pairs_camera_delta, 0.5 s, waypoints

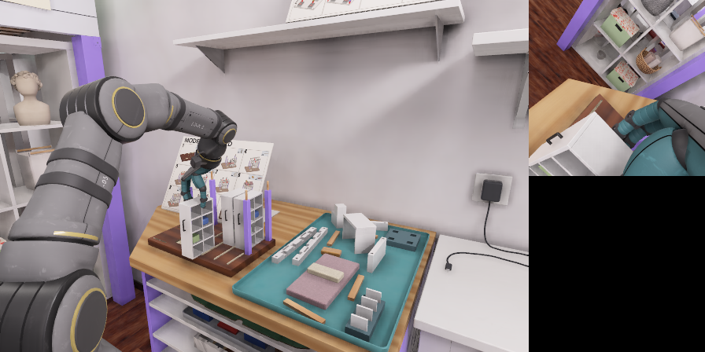R -175 70 828, 10 97 21, -80 -5 60, 30, tips 13 16 104, 20 60 106, 5 59 105. Base. Camera 438, -2 -97 -26

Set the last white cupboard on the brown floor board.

position x=-1 y=+1 z=+1 rotation rx=+0.4 ry=-0.2 rz=-1.3 grip=+2 thumb thumb_x=+0 thumb_y=-1 thumb_z=+0 index index_x=+0 index_y=+1 index_z=+0 middle middle_x=+0 middle_y=+2 middle_z=+0 | base forward=+0 left=+0 turn_left=+0.0
